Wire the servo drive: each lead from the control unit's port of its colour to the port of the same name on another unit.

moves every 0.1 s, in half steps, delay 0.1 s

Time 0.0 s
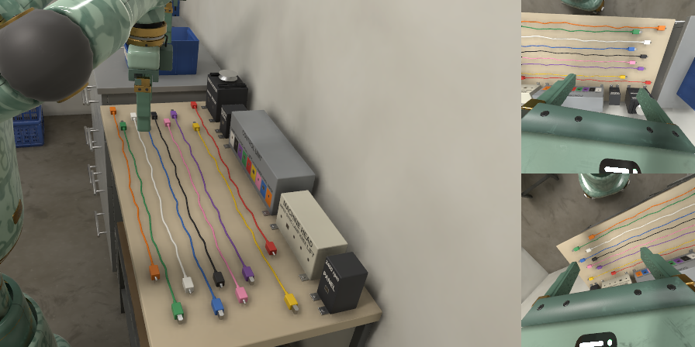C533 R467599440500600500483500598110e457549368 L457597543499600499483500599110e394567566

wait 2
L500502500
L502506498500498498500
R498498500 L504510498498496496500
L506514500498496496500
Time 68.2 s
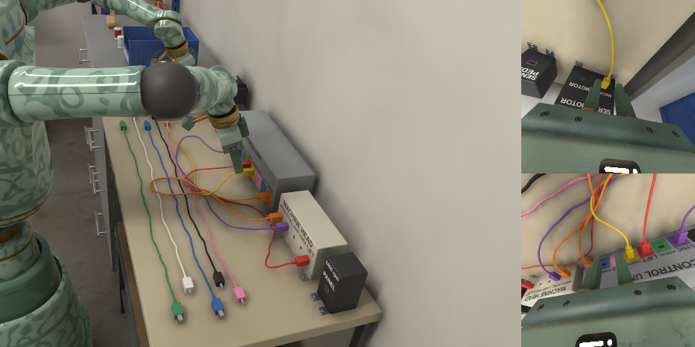C533 R511654490532595507482499598025e480578421 L467656599532593520445501584025e384590612

R480484414498536500500 L460482469498464502500
R482486413500538500500 L460486469498464500500
R482492411500538502500 L458490467498466500500
R480494412498536502500 L458492465498466502500
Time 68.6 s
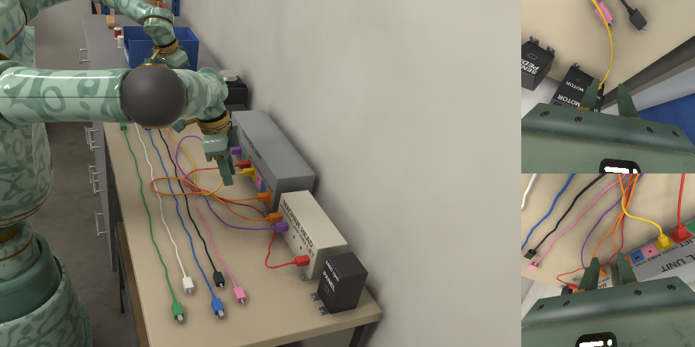C533 R507651471532595498509499600032e477575407 L458652593525593526425502566032e383588612

R482496413498536502500 L460492465498464502500
R482498411498538500500 L460494465498464502500
R484498411498538500500 L458498463498466502500
R484500411500536500500 L458502463498466500500
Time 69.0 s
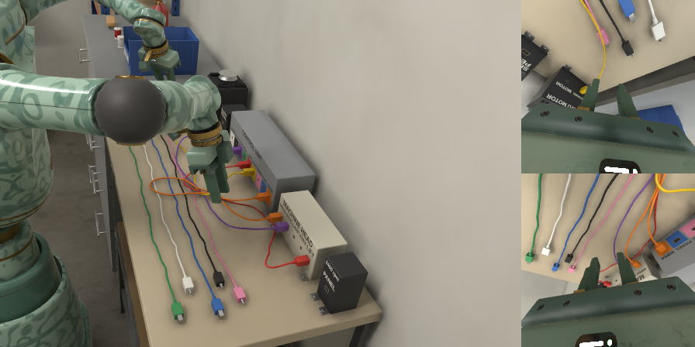C533 R503650452530595489535500593032e472574393 L449651585516594531410502544032e384587612

R484502411500536500500 L458504465498464500500
R482506413498536502500 L458506463498464502500
R484508415498536502500e462524441 L460510463498464502500
R486510415498536500500e460532443 L460514463498466502500
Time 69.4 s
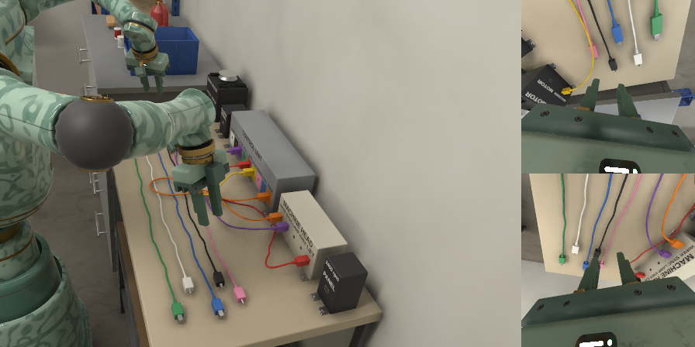C533 R500651433525595482559500581032e464577379 L440652577508594533402502518032e387587611

R486514413498536500500e456532445 L460518463498466502500
R484516415500536500500e453534451 L460520465498464502500
R484522417500536500500e451536457 L464526467498464500500
R485526419498534500500e453536461 L468530470498466500500
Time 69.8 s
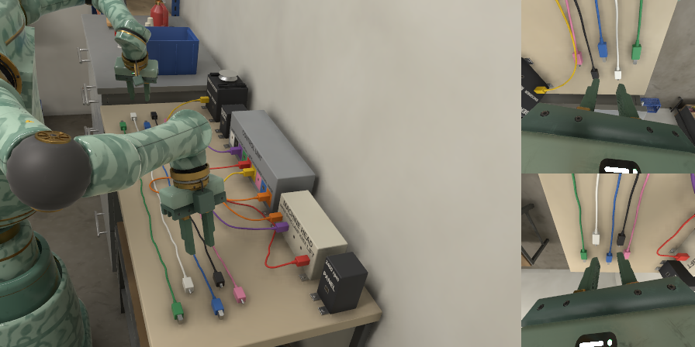C533 R497655414520595476579499562032e454584367 L432656570498594533400501491032e391591609

R487530425498534500500e458532469 L470532472498468502500
R488534435498530500500 L475534478498470502500
R491536453498522500500 L483534485498476500500
R494532470500514500500 L489530489498486500500
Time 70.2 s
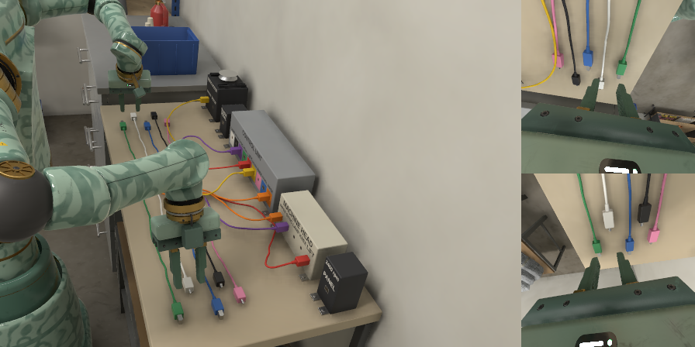C533 R495662399513595472591500542032e445591359 L426663564490595531405500468032e394597608

R495520486 L494516496498494500500
hold
hold
R500498500
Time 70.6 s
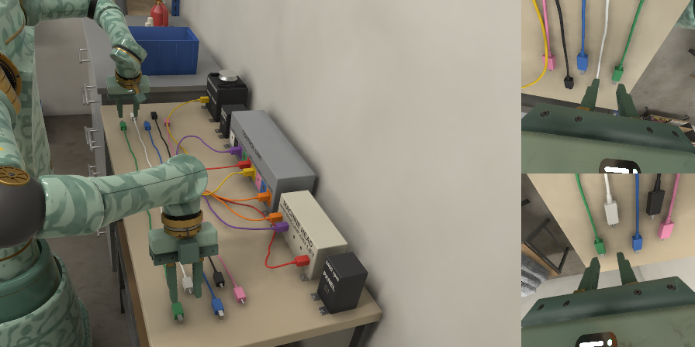C533 R494665396512595471593500538032e443592358 L425666564489595529407500464032e395600607

hold
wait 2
R500518500500502500500 L496518500
R500536498 L492534499
R498534498 L494532500500498500500
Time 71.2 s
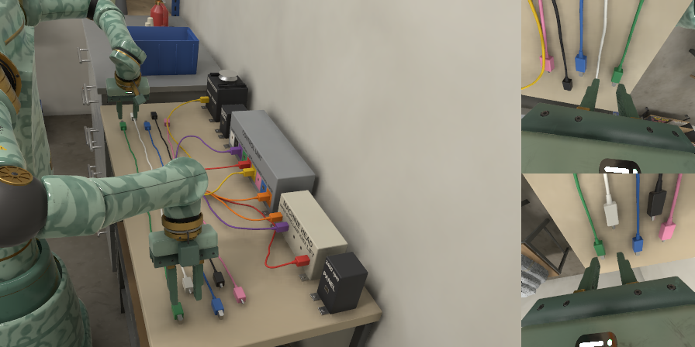C533 R494668396512595471593500537032e444592359 L425669563489595529407500464032e394601607

R496520498 L496520500
R492508497 L492510497
R488504495 L486508495
R486508495 L486510495
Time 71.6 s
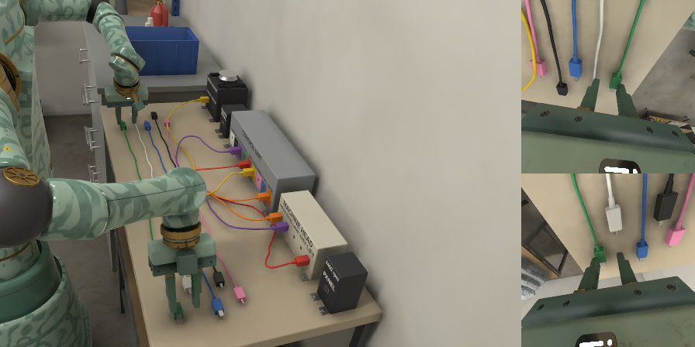C533 R494672396512595471593499537032e445593359 L424672563489595529407500463032e394604607

R486512495 L488514495
R490514495 L494514498
R496512500500500500491 L498508498500500500492
R490502503 L495500492
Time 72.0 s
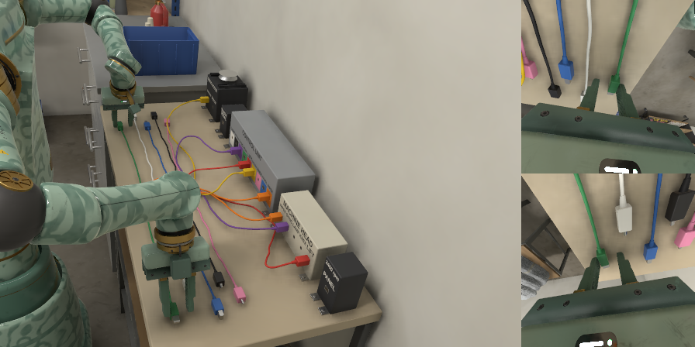C533 R491674395511595471593500537029e443594358 L422674562488595529407500463032e394605607

R482498505 L489500485
R488498503 L493500487
R496500502
hold
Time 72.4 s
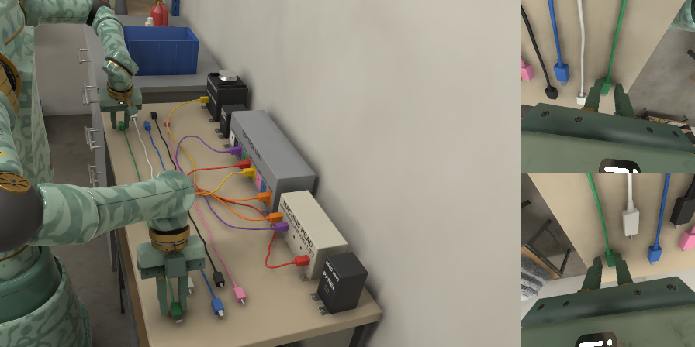C533 R489674395512595471593500537024e442594358 L421674560488595529407500463024e395606606

R498498500500500500476 L498500500500500500476
hold
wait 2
R500500500
hold
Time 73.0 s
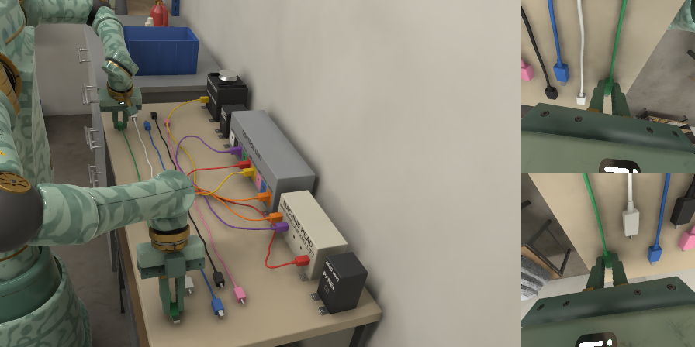C533 R489674395512595471593500537014e442594358 L421674560488595529407500463014e395606606

hold
R500476506 L502480500500504500500
R501450516500498500500 L506460502500510500500
R505438538500484500500 L510450503500520500500
R508440559500470500500 L516448505500530500500
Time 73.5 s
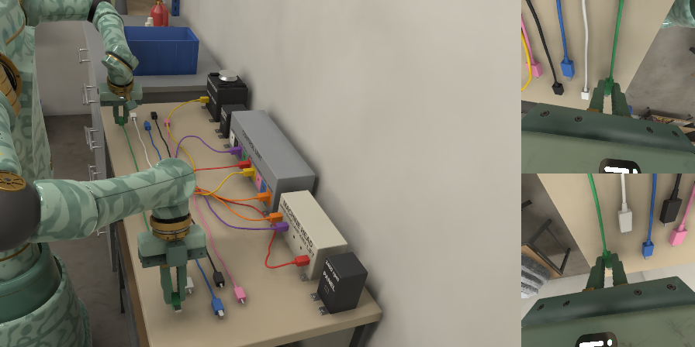C533 R489667398512595471592500539014e442593357 L421669560490595530405500468014e395603607

R511448575500464500500 L528450508502534500500
R510456585500464500500 L534454508502536500500
R512466591500462500500 L540460509500536500500
R512472593500462500500 L543464509500536500500
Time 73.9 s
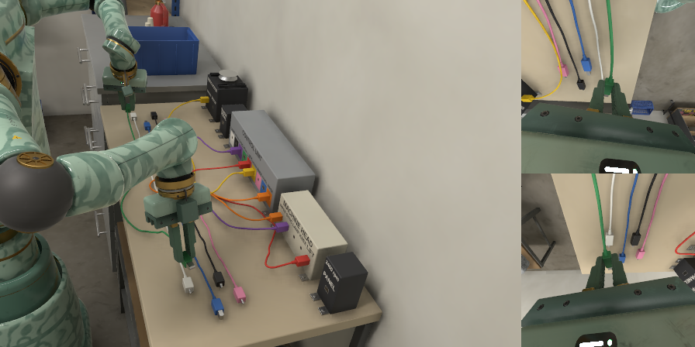C533 R491656415520595475579500562014e450589363 L428659562498595532400500494014e396594607

R512478595500462500500 L547470511500536500500
R514482595502462500500 L551474512500538500500
R512486595502462500500 L553480512500538500500
R511488597502462500500 L555484512500536498500
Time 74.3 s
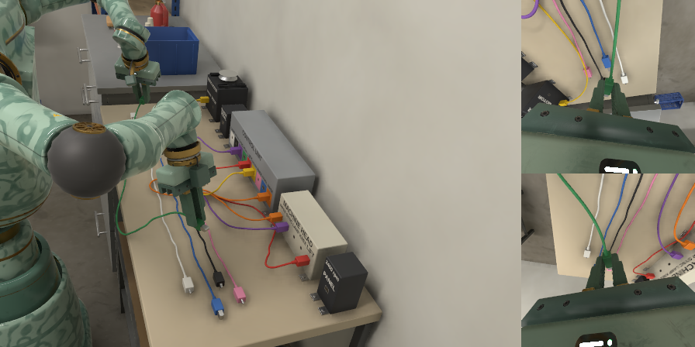C533 R494652436526595481558500582014e462584375 L438653564506595531402499522014e396588607

R513492597502462500500 L555488512500536498500
R513494597502464500500 L555492512500536498500
R513496597500464500500 L555496512500536500500
R513498597500462500500 L553498512500538500500
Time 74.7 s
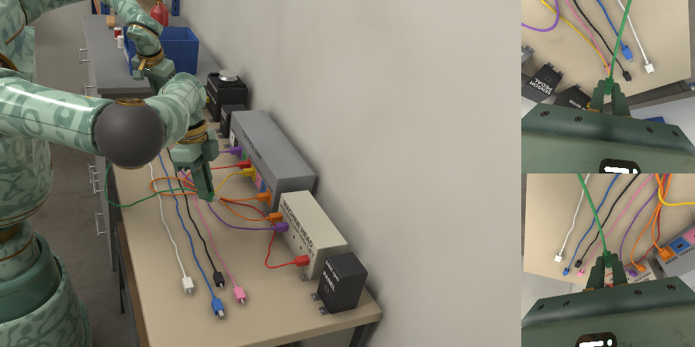C533 R497650457530595489533500594014e472582390 L451651567515595528412500547014e397585606

R515500597502462500500 L555502512500538498500
R515504597502462500500 L555504512500536498500
R516506595502462500500 L553508512502536500500
R518508595502462498500 L551512512502536500500
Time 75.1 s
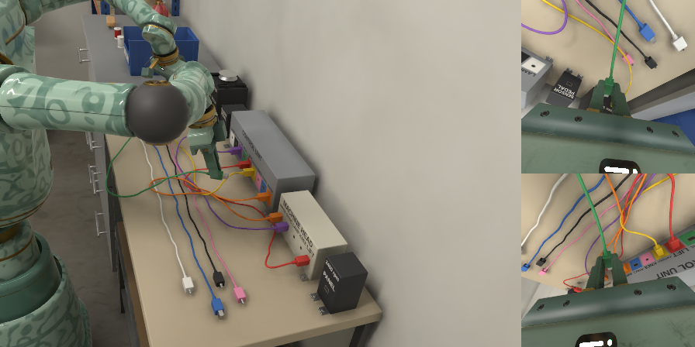C533 R500651478531595498505501600014e478581407 L463652570522595522428500570014e399585605

R520512596502462498500 L551516510500536498500
R520516594502462500500 L549518509500536498500
R520522586502464500500 L543522509500536500500
R523526574502468498500 L538526509500532500500
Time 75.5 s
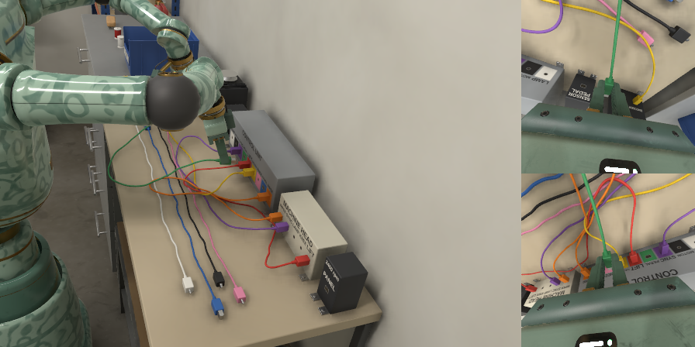C533 R503654499530595507476500597014e481584423 L474656572527595516450500587014e401588604

R522530554502480498500 L530526508500522498500
R520528533500490498500 L522524505500512498500
R513516515 L512514503500506500500
hold
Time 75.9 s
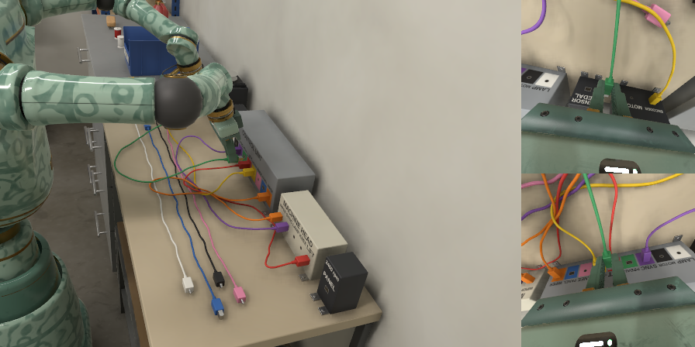C533 R508660510529595511464501593014e480589434 L480662574529595511463500593014e404591602

hold
hold
hold
hold
R486504525 L508504472
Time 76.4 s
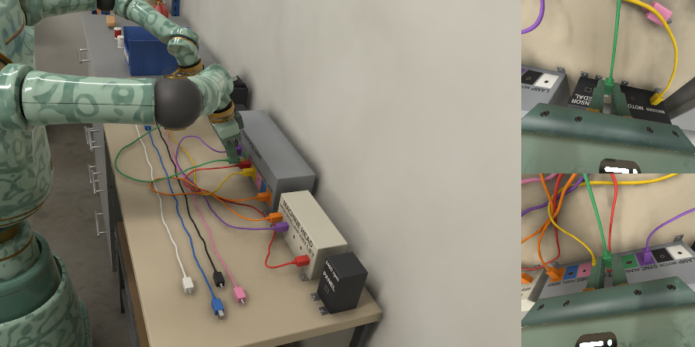C533 R508660510530595511464500593014e480590435 L480662574529595511464500593014e404592602

R477512549 L515510449
R489522547 L523522457
R504528534502500500500 L526528478
R512520523 L524520494
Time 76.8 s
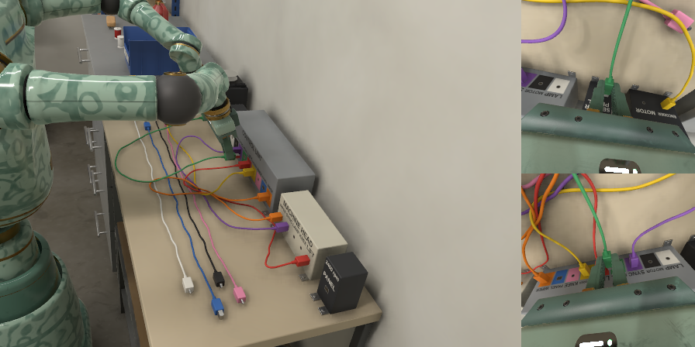C533 R505663517530595511464501593014e479592442 L484664567529595512464500593014e409593598

R517506513 L522504503
R518498505 L516498505500500498500
R514498505 L512498505
R508498503
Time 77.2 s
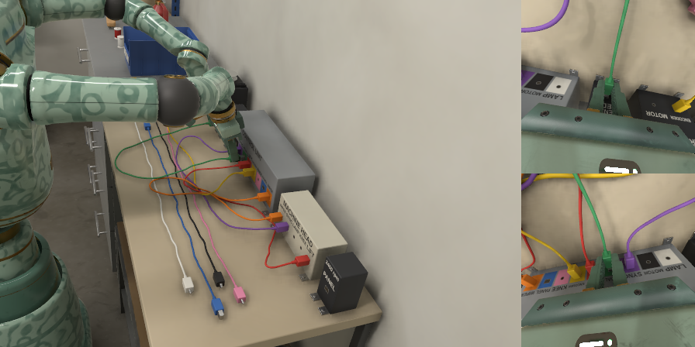C533 R509666521529595511464500593014e478594446 L488667567529595511464500593014e413595595

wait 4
L500498498
hold
hold
R516498505500500496500 L514498505500500498500
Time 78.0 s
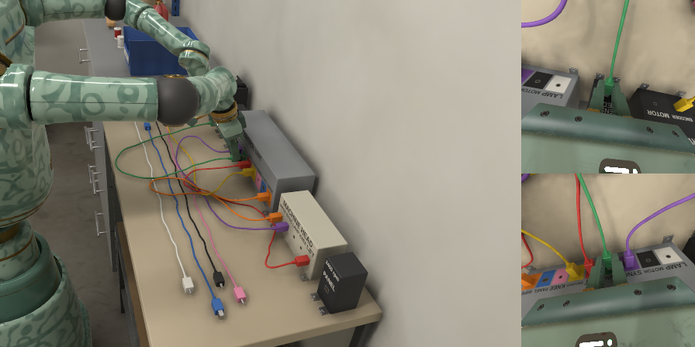C533 R509666521529595512464500593014e478595447 L489667567529595512464500593014e413595595

R529498510 L527498510500500496500
R531498510502500496500 L533496512
R533498510 L531496510502502494500
R530498508505498492500 L528496508503502492500
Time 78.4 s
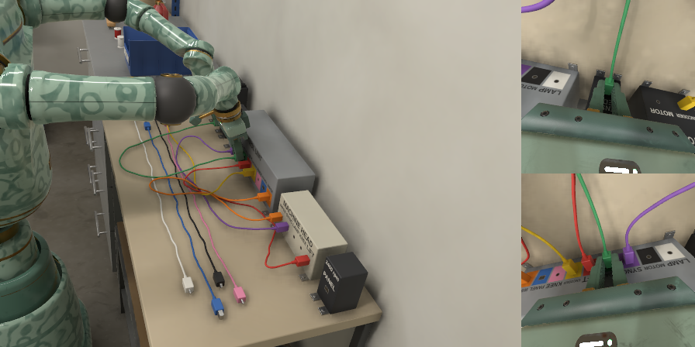C533 R512666522529595511464500593014e477595449 L492667568529595511463500593014e415596593

R528498508505498488500 L524496508503502490500
R518498505503500492500 L514496503503500492500
R510498501502500498500 L504494500500500498500
R508498501 L504494498
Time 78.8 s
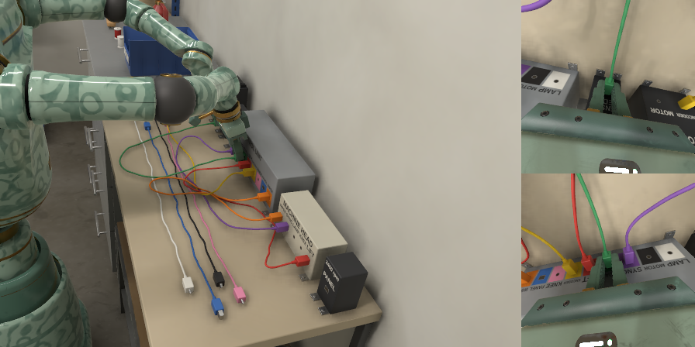C533 R512666522530595511464500593014e477595449 L492667568530595512464500593014e414596593

L504494498
R510498501500500498500
hold
hold
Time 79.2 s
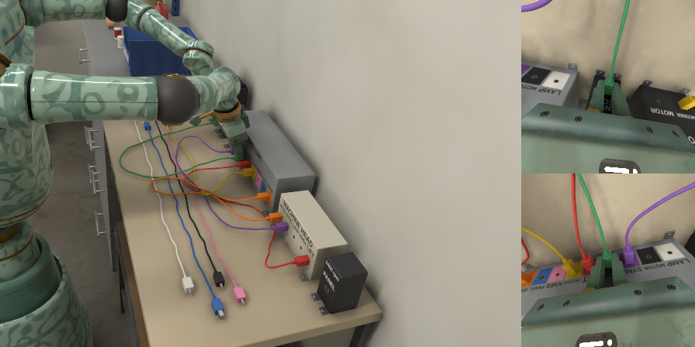C533 R512666522529595511464500593014e478595448 L492667568530595511464500593014e414596593

R504498500 L500496498
R498498498 L496496498500500498500
R496498498
R496498498500500500500
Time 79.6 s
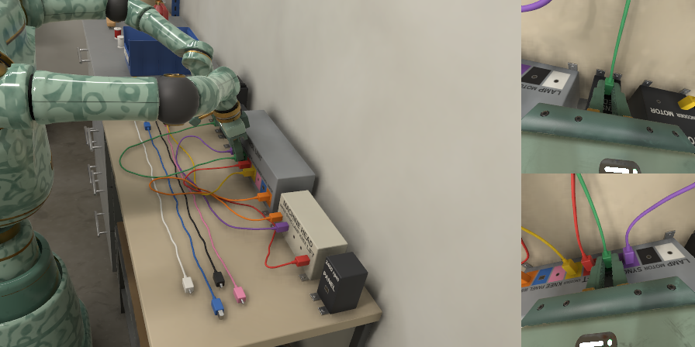C533 R512666522530595512464500593014e478595448 L492667568530595512463500593014e414596594

hold
hold
R496498498500500500512 L496496498500500500512
hold
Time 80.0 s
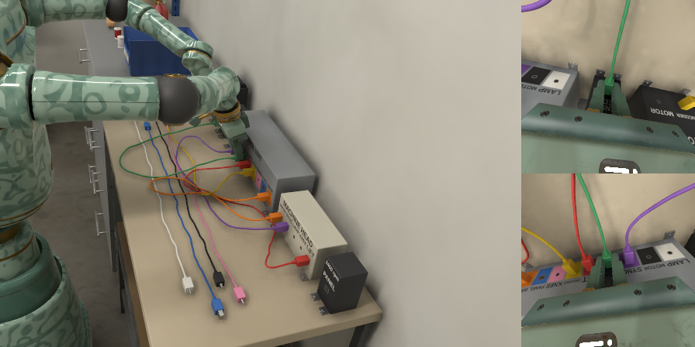C533 R512666522530595512464500593019e478595448 L492667568530595512463500593014e414596594

hold
L498500500
R500498500 L498498500
R494484498 L494484498
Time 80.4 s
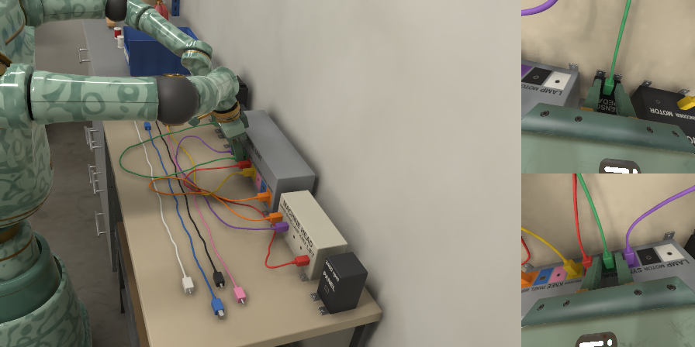C533 R511666522530595512464500593026e478595448 L491667568530595512463500593026e414596594

R488466493 L488466497e491488509
R482458473500506500500 L476460496500492500500
R477460450500512500500 L464462498500484500500
R477466432500522500500 L458466501500474500500
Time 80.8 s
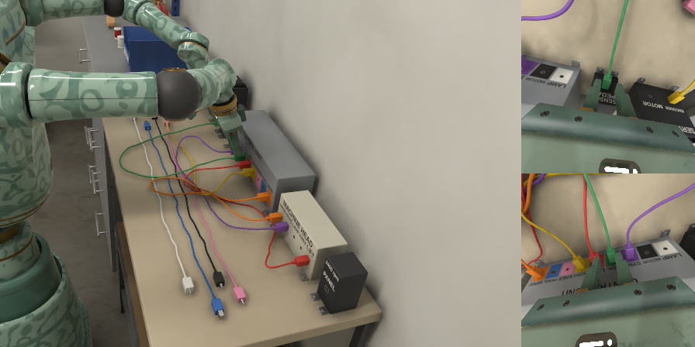C533 R508659518530595511467500594026e479590444 L488660567530595513460500592026e412593596

R477470422498532500500e508478440 L454472501500468502500
R480476416498536500500e504478436 L452476505500464502500
R484480415498538500500e502482438 L451478507498464500500
R484484413498538500500e500484442 L449482509498464500500
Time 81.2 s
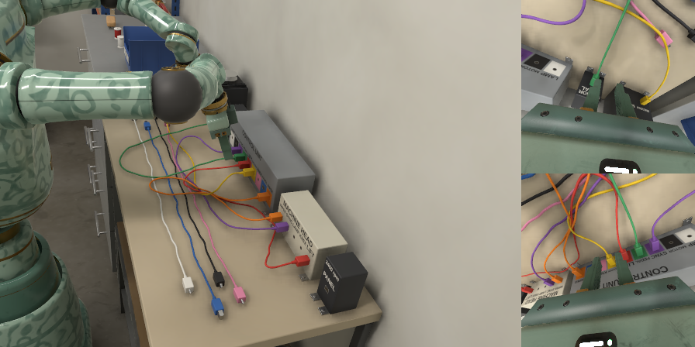C533 R504653502533595504489500599026e480585431 L478655568526595519439500579026e408588599

R484488413498536500500 L447486508500466500500
R486490411498536498500 L449486509500466500500
R486494409498538498500 L447490508500464502500
R488494411498538500500 L445494510500464502500
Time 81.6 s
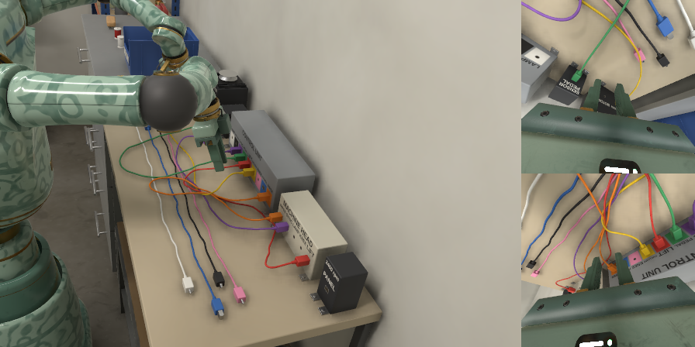C533 R501651483533594494516500599026e480581417 L467651570520595525420501561026e403586602

R488496411498536500500 L447496510500464502500
R488500411498536500500 L447498510500464500500
R488502411498538500500 L445500510500466500500
R488504411498538500500 L445502512500466502500
